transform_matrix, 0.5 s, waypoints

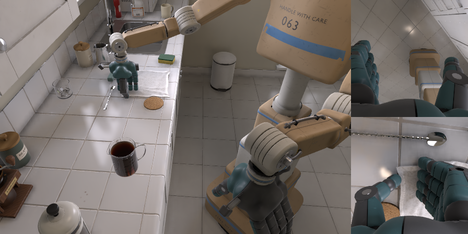R 496 -619 28, -3 -2 -100, -64 -77 3, 35, tips 0 -33 180, 43 28 183, 14 28 183, -14 28 183, -43 28 183. L 653 241 181, 0 0 -100, 0 -100 0, 156, tips 0 97 180, 43 -93 183, 14 -93 183, -14 -93 183, -43 -93 183. Camera 999 372 817, -48 -57 -67, -76 65 0
right matrix: 0.767 -0.641 -0.028 0.496 -0.642 -0.767 -0.015 -0.619 -0.012 0.030 -0.999 0.028; gripper: 0.035; thumb: 0.000 -0.033 0.180; index: 0.043 0.028 0.183; middle: 0.014 0.028 0.183; ring: -0.014 0.028 0.183; little: -0.043 0.028 0.183
left matrix: 1.000 0.000 -0.002 0.653 0.000 -1.000 0.002 0.241 -0.002 -0.002 -1.000 0.181; gripper: 0.156; thumb: 0.000 0.097 0.180; index: 0.043 -0.093 0.183; middle: 0.014 -0.093 0.183; ring: -0.014 -0.093 0.183; little: -0.043 -0.093 0.183

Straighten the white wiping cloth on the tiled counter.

right matrix: 0.767 -0.640 -0.034 0.489 -0.641 -0.767 -0.018 -0.625 -0.015 0.035 -0.999 0.025; gripper: 0.022; thumb: 0.000 -0.026 0.181; index: 0.043 0.021 0.184; middle: 0.014 0.021 0.184; ring: -0.014 0.021 0.184; little: -0.043 0.021 0.184
left matrix: 1.000 0.000 -0.002 0.654 0.000 -1.000 0.002 0.241 -0.002 -0.002 -1.000 0.181
